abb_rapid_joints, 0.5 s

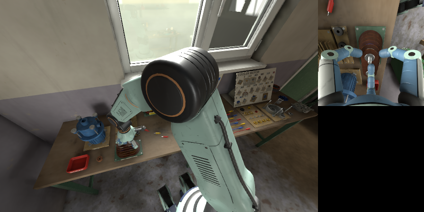R joints -27 21 111 -8 38 -106, 381 202 825, 0 0 -100, -75 66 0, 40, tips 0 -30 133, 25 14 132, -21 13 131. Torso joints 177. Base. Head -26 46. Camera 51 174 1428, 63 -30 -72, -44 -90 0
MoveAbsJ [-26.9,20.9,111.5,-8.2,38.1,-105.6], vmax, fine, tool0;
g_MoveTo 40.1;
Set_thumb [0.0,-30.4,132.6];
Set_index [25.0,14.4,132.4];
Set_middle [-21.3,12.8,131.3];
Set_torso [177.4];
Set_base [0.0,0.0,0.0];
Set_head [-25.9,45.8];

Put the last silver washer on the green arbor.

MoveAbsJ [-27.1,21.1,111.2,-8.5,38.3,-105.2], vmax, fine, tool0;
g_MoveTo 22.8;
Set_thumb [0.0,-20.6,129.6];
Set_index [14.8,8.0,127.8];
Set_middle [-13.4,7.3,127.9];
Set_base [0.0,0.1,0.0];
